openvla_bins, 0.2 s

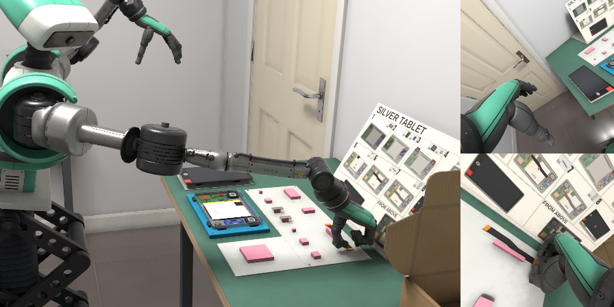R 273 215 1335, -4 94 33, 96 -6 29, 7, tips 17 31 106, 18 63 108, 6 43 74, -10 40 66, -22 39 60. L -212 -275 1744, -4 94 33, -96 7 -29, 96, tips 15 12 123, 21 -106 124, 4 -106 125, -13 -107 122, -28 -104 102. Base. Camera 1494, 3 -94 -33

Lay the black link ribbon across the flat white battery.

128 132 130 128 128 128 19 128 128 128 128 128 128 128 128 128 128 128 128 128 128 128 128 128 128 128 128 128 255 128 128 128 128 128 128 128 128 128 128 128 128 128 128 128 128 128 128
